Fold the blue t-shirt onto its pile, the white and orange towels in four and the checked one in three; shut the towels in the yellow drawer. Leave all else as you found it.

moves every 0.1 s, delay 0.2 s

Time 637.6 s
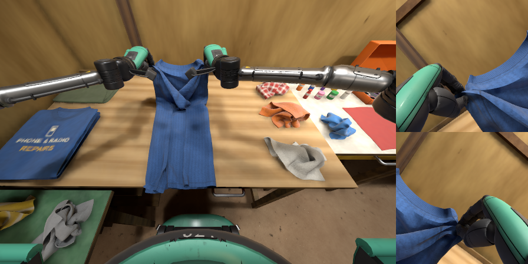C553 R507569383488577563486436575000t518549621i516561626m504552623r488551622l473553609e590532292 L453569384510577563488564424000t515457622i516442626m504443626r488450621l473448609e387536273 E500546

R490499512 L490499512501499500500 B487490500
R490500512 L489500513 B487490500
R490500513 L489500513 B486490500
R490499513 L491499513 B486490500
R489499512 L490499513e504495505 B486489500
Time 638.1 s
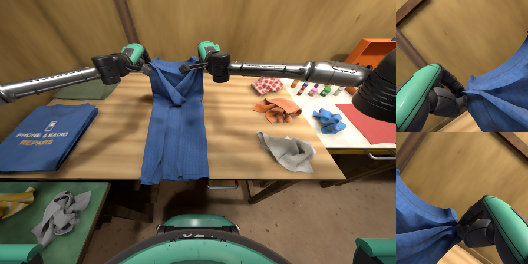C553 R502569390488577563486436575000t518549621i516561626m504552623r488551622l473553609e583532296 L447569391510576564489565425000t515457622i516442626m504443626r488450621l473448609e388537275 E500546

R490498513 L489499512e504495505 B486489499
R491499514 L490499513e504498504 B486490499
R490499513500499500500 L490500513 B487490500
R489499512 L489500512 B487490500
R490500512 L489500512 B487490500
